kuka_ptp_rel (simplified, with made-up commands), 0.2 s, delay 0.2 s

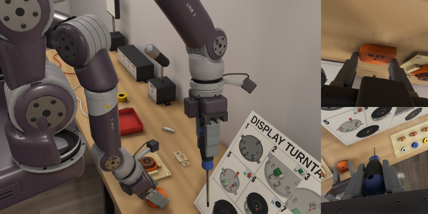R joints 10 -4 51 96 -19 39 -156, 365 -292 1120, -5 -19 -98, -33 -92 20, 33. L joints -66 68 17 94 -123 35 -3, 333 -152 884, 58 -10 -81, 19 98 2, 61. Torso joints 870. Base. Camera -80 -723 1589, 51 69 -52, 81 -58 1

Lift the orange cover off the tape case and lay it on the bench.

R: GRIP(1.4)
L: PTP_REL {A1 -0.10, A2 0.04, A3 -0.04, A4 -0.03, A5 0.13, A6 -0.01, A7 -0.04}
L: GRIP(73.7)
